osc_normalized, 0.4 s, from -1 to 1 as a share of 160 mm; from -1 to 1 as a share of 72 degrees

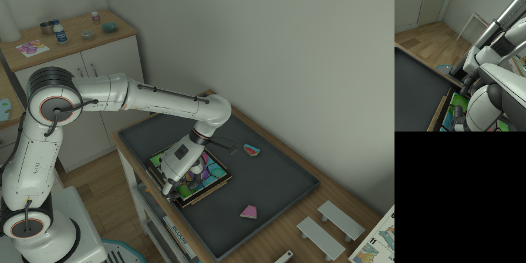R 466 -125 24, 0 0 -100, -100 3 0, 15, tips 24 41 155, 25 91 157, 9 64 89, -15 61 80, -31 59 72. Base. Camera 194 -623 807, 41 61 -68, 82 -58 -3

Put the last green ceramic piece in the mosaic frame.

[0.000, 0.003, -0.008, 0.000, 0.000, 0.000, 0.73, -0.001, -0.025, 0.006, 0.000, 0.026, 0.006, 0.000, 0.000, 0.000, 0.000, 0.000, 0.000, 0.000, 0.000, 0.000, 0.000, 0.000, 0.000]
